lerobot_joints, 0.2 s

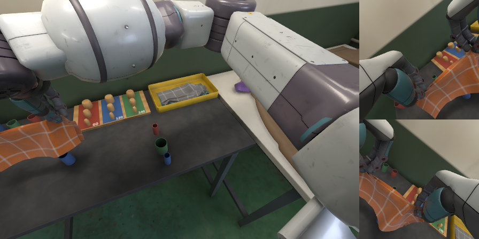R joints 122 23 -85 122 52 -99 93, 639 94 221, 8 0 -100, 100 0 8, 0, tips 22 52 153, 30 71 153, 5 63 156. L joints 111 73 -72 124 70 -63 35, 675 272 218, 7 -4 -100, -93 35 -8, 0, tips 23 -49 152, 34 -61 153, 7 -59 153. Torso joints 383. Head -32 49. Camera 219 -41 531, 56 -35 -75, -52 -85 0
{"right_j1.pos": 122.2, "right_j2.pos": 23.3, "right_j3.pos": -84.7, "right_j4.pos": 121.7, "right_j5.pos": 52.2, "right_j6.pos": -98.9, "right_j7.pos": 93.5, "right_grip.pos": 0, "right_thumb_x.pos": 22.0, "right_thumb_y.pos": 52.1, "right_thumb_z.pos": 153.0, "right_index_x.pos": 29.6, "right_index_y.pos": 70.5, "right_index_z.pos": 152.5, "right_middle_x.pos": 5.1, "right_middle_y.pos": 63.2, "right_middle_z.pos": 155.8, "left_j1.pos": 110.7, "left_j2.pos": 72.5, "left_j3.pos": -72.0, "left_j4.pos": 124.0, "left_j5.pos": 70.1, "left_j6.pos": -62.8, "left_j7.pos": 34.8, "left_grip.pos": 0, "left_thumb_x.pos": 22.8, "left_thumb_y.pos": -48.8, "left_thumb_z.pos": 151.7, "left_index_x.pos": 34.1, "left_index_y.pos": -60.8, "left_index_z.pos": 152.9, "left_middle_x.pos": 6.5, "left_middle_y.pos": -58.6, "left_middle_z.pos": 153.3, "t1.pos": 383.4, "pan.pos": -31.5, "tilt.pos": 48.7}

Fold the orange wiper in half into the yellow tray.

{"right_j1.pos": 121.7, "right_j2.pos": 28.0, "right_j3.pos": -84.1, "right_j4.pos": 124.8, "right_j5.pos": 51.8, "right_j6.pos": -98.4, "right_j7.pos": 91.7, "right_grip.pos": 0, "right_thumb_x.pos": 25.1, "right_thumb_y.pos": 81.8, "right_thumb_z.pos": 139.2, "right_index_x.pos": 29.1, "right_index_y.pos": 57.7, "right_index_z.pos": 147.5, "right_middle_x.pos": 6.4, "right_middle_y.pos": 49.8, "right_middle_z.pos": 148.5, "left_j1.pos": 110.2, "left_j2.pos": 69.1, "left_j3.pos": -71.6, "left_j4.pos": 125.8, "left_j5.pos": 66.0, "left_j6.pos": -64.5, "left_j7.pos": 39.8, "left_grip.pos": 0, "left_thumb_x.pos": 24.7, "left_thumb_y.pos": -72.4, "left_thumb_z.pos": 140.9, "left_index_x.pos": 29.3, "left_index_y.pos": -47.1, "left_index_z.pos": 146.0, "left_middle_x.pos": 6.9, "left_middle_y.pos": -51.3, "left_middle_z.pos": 148.8, "t1.pos": 383.3, "pan.pos": -31.5, "tilt.pos": 48.7}
